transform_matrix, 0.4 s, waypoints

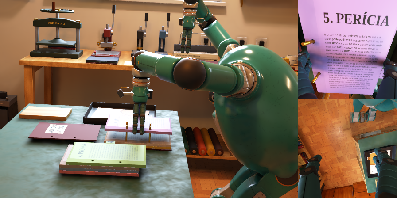R 309 -226 280, 0 0 -100, 0 100 0, 126, tips 0 -75 146, 12 74 147, -12 74 147. L 399 304 60, 0 1 -100, 20 -98 -1, 126, tips 0 89 136, 12 -89 136, -12 -89 136. Base. Camera 79 1731 538, 19 -95 -25, -98 -21 5
right matrix: -1.000 -0.001 0.002 0.309 -0.001 1.000 0.002 -0.226 -0.002 0.002 -1.000 0.280; gripper: 0.126; thumb: 0.000 -0.075 0.146; index: 0.012 0.074 0.147; middle: -0.012 0.074 0.147
left matrix: 0.979 0.202 0.001 0.399 0.202 -0.979 0.011 0.304 0.003 -0.011 -1.000 0.060; gripper: 0.126; thumb: 0.000 0.089 0.136; index: 0.012 -0.089 0.136; middle: -0.012 -0.089 0.136
base: 0.000 0.000 0.000

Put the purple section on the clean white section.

right matrix: -1.000 0.000 0.001 0.309 0.000 1.000 0.000 -0.227 -0.001 0.000 -1.000 0.280
left matrix: 0.979 0.203 0.012 0.399 0.203 -0.979 0.011 0.304 0.014 -0.008 -1.000 0.030; thumb: 0.000 0.061 0.147; index: 0.012 -0.062 0.147; middle: -0.012 -0.069 0.145
